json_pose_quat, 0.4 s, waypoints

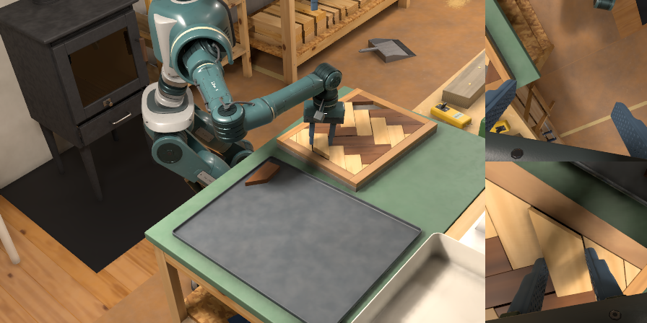R 354 -428 56, -9 -1 -100, -98 19 9, 43. L 417 -6 300, 0 0 -100, 0 100 0, 110. Base. Camera 46 -1815 1125, 4 78 -62, 99 -12 -9
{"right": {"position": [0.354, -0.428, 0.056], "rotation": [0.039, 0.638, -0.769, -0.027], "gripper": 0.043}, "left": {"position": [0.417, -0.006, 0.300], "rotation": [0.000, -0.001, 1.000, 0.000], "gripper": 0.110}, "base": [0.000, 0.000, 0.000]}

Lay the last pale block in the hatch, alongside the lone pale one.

{"right": {"position": [0.353, -0.429, 0.050], "rotation": [0.018, 0.638, -0.770, -0.012], "gripper": 0.038}}
